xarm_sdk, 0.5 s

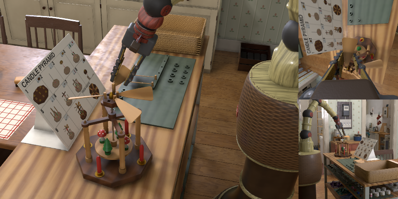R 605 355 310, 40 0 -92, -92 -4 -40, 31. Base. Camera 308 1301 907, 17 -80 -57, -97 -22 2
arm.set_servo_cartesian([605.5, 355.4, 309.6, -156.5, -0.7, -87.7])
arm.set_gripper_position(200)
base.move(0.0, 0.0, 0.0)

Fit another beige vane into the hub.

arm.set_servo_cartesian([605.1, 356.1, 300.4, -156.6, -0.7, -87.8])
arm.set_gripper_position(0)
base.move(0.1, -0.2, 0.0)
